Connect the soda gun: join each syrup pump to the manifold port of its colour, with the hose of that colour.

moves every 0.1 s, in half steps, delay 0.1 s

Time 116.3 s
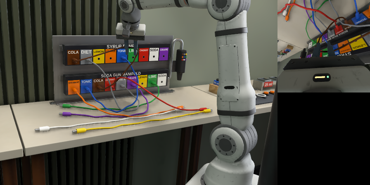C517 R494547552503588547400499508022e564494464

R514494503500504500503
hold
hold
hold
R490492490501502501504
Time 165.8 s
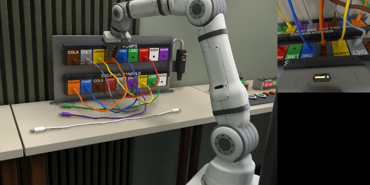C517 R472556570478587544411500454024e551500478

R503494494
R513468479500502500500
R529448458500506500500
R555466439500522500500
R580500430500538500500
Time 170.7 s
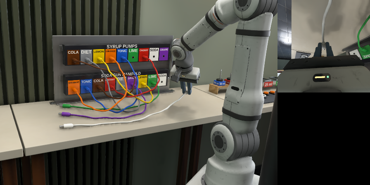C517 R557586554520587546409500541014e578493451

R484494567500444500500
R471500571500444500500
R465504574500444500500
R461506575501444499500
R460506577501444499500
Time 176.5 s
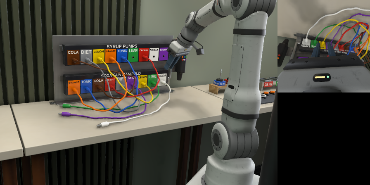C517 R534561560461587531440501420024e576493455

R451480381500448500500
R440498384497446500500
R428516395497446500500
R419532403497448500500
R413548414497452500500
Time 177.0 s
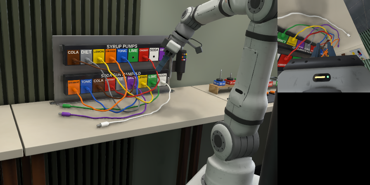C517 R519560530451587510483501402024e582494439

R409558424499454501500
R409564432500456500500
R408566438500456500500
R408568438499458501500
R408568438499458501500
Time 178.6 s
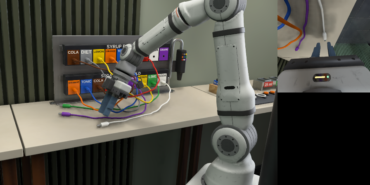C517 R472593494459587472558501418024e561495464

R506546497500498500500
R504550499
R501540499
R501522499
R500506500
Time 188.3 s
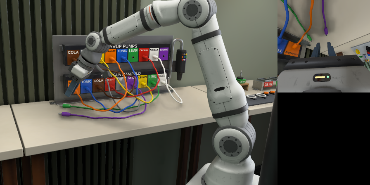C517 R435585516451587509483501401024e541501471

R497528500
hold
hold
hold
R504522493500498500500
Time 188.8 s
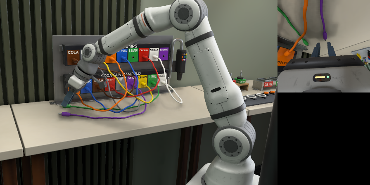C517 R433593516451587508485500401024e537503473

R510546488
R507550490
R503540497
R500524500
hold
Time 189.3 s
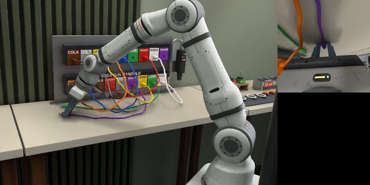C517 R434603514451587507486500401024e535504473

R500502500
R500502500501500499476
hold
hold
hold
hold
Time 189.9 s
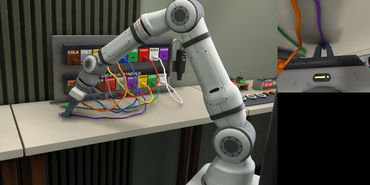C517 R434603514451587508486501401014e534505473

R501502501500500500500
hold
hold
hold
R507470496500502500500
R520438489500504500500
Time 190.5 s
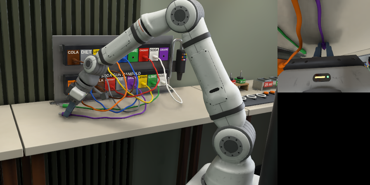C517 R434603514451587508486501401014e535505474

R547416474500510500500
R572416462500516500500
R587418461500520500500
R594424469500522500500
R602432492500522500500
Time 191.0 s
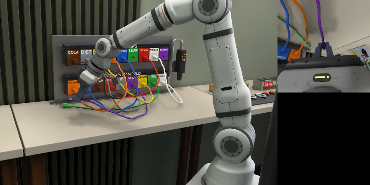C517 R449583507451586513475501403014e554496463

R611440513500524500500
R612452534501524501500
R610460550501522501500
R611466560501522501500
R611468563503522503500
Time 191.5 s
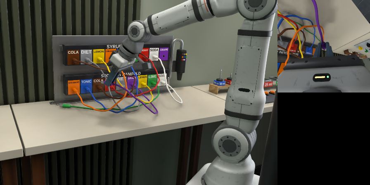C517 R478568512453585524455500411014e581493450

R611468563503522503500
R610468564503522503500
R613470564504522502500
R613470564504522502500
R611468565503522503500
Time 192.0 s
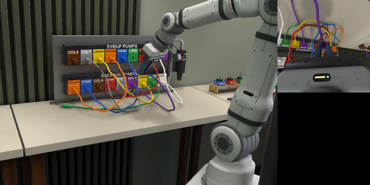C517 R511559530456583536437500422014e590495434

R610468567503522503500
R605472577503522500500
R597476588501524499500
R576486604499524496500
R556494615496524496500
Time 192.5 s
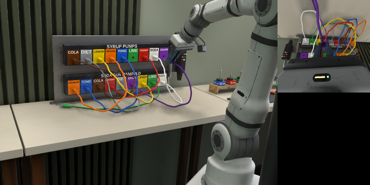C517 R536552548462581544424500435014e583495432

R532506627492524494500
R512512629490522493500
R495516623490518493500
R488514610493514496500
R483514584497508497500
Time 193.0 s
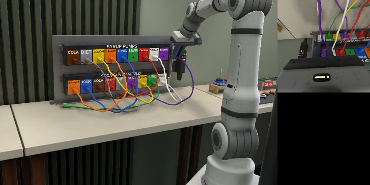C517 R543553579476587544412500452014e575493463

R481512559
R486506529
R494502511
hold
hold
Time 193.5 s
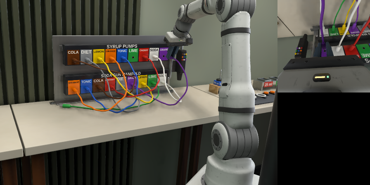C517 R539556593478587543411501455014e572496477

hold
R497500506
R494502514500502500500
R491502520
R491502520
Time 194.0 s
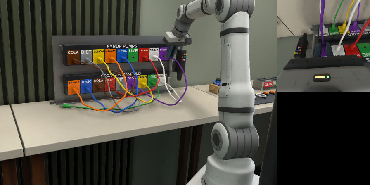C517 R538556595479587544410500455014e571496478

R491500517
R492500515
R491500517
R489500524
R485500534
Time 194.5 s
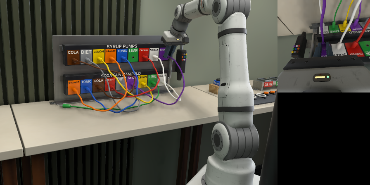C517 R537556597479588542411500455014e570498483

R479502542
R474502552
R473504556
hold
hold
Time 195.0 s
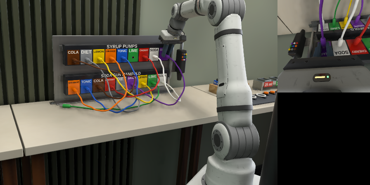C517 R534556602480589541410501456015e568500488

R488500522
R490500521
R495500510
R500500500
R505500490
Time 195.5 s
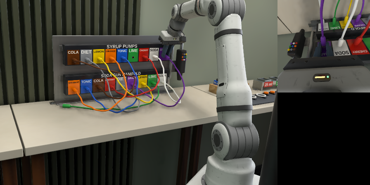C517 R534556602479588543410500456014e569499487

R506500486
R506500489
hold
hold
hold
R493496513499498499500
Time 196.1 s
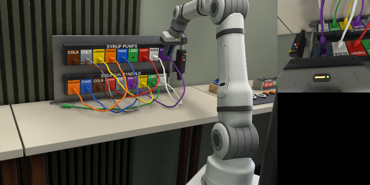C517 R535556600479587544410500455014e569498484

R488494525496498498500
R486498529
R485498528
R485498531
hold
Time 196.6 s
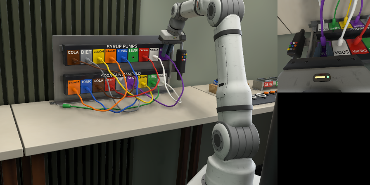C517 R534555602480590538411500454014e567501491

hold
R487500527
R492500515
R498500504
R503500494507500502500
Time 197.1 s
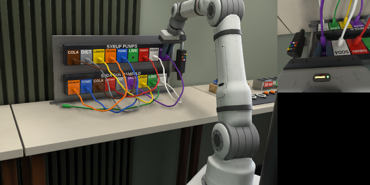C517 R534555602480589540411500454014e568500490

R506500489
R505498490
hold
hold
hold
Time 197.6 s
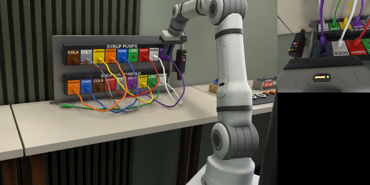C517 R535555601479588542411501454014e569499486

R494498511487500495500
R488498525476500489500
R484502532482500490500
R482502536
R481502538
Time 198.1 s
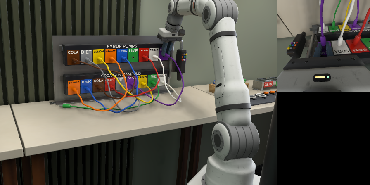C517 R534555602486595528411500454014e566504496

hold
hold
R482504536
R489504524
R494504511
R500504503
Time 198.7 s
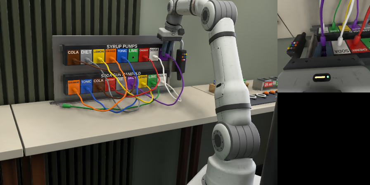C517 R534555602486595527411500454014e565504497

R501504499
R502502496
hold
hold
hold
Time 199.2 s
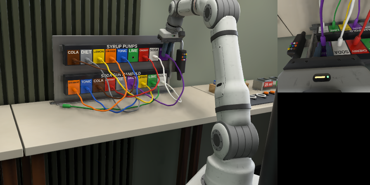C517 R534555602484594532411501454014e566502493

R515502475500502500500
R533506450500504500500
R558522442497514500500
R576546453496524498500
R592566466493534498500
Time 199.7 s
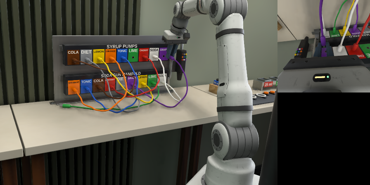C517 R541557594486594532409500459014e570498484

R600574475492542497500
R604582490492548497500
R600584501492550497500
R597586518492552500500
R591586532492552500500
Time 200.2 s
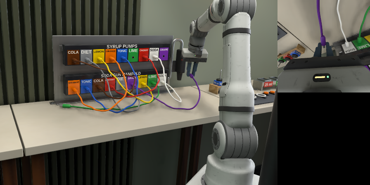C517 R570580589500596527400500502014e576498486

R584584539490550501500
R572580539493544501500
R547570527497528500500
R521554510500512500500
R503528500500504500500
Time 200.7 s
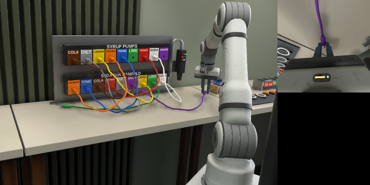C517 R588600598508598520407500537014e579505501

R500510500500500500510
hold
R499502501500500500500
hold
hold
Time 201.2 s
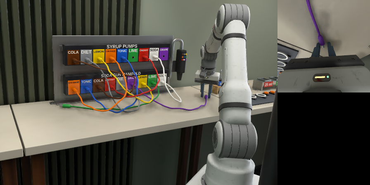C517 R589604598508598519408500539024e580506503

R499500499506500497500
R497498494513500493500
R496498490516500493500
R496498490516500493500
R497498491516500493500
